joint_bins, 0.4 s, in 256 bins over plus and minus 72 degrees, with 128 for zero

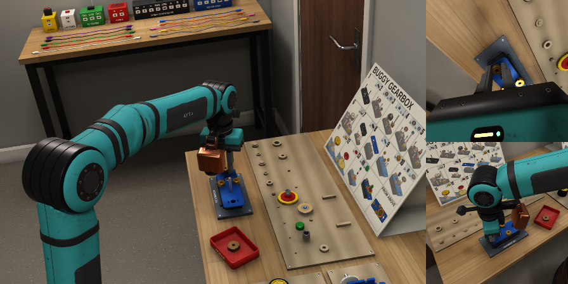R joints 8 7 100 0 73 166, 714 -89 64, 0 0 -100, 10 -99 0, 20. Camera -427 -597 928, 77 36 -53, 37 -93 -10

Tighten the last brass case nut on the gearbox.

128 128 128 128 128 78 80
